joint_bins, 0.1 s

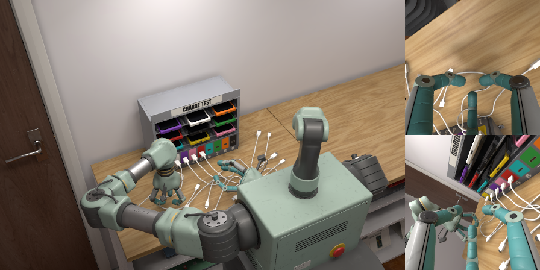R joints 35 35 -83 134 -25 -67 -84, 436 14 138, 82 57 0, 0 1 -100, 44, tips 0 -30 147, 26 15 147, -26 15 147. L joints 75 43 -84 109 112 -108 12, 467 203 44, 0 0 -100, -3 100 0, 28, tips 0 22 133, 19 -11 133, -19 -11 133. Torso joints 391. Base. Camera -544 495 1253, 69 -30 -66, -42 -91 -3

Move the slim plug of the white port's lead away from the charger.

128 128 128 128 128 128 128 79 128 128 128 128 128 128 128 128 128 123 127 128 126 123 131 126 40 128 124 128 125 130 128 132 130 128 128 128 128 128
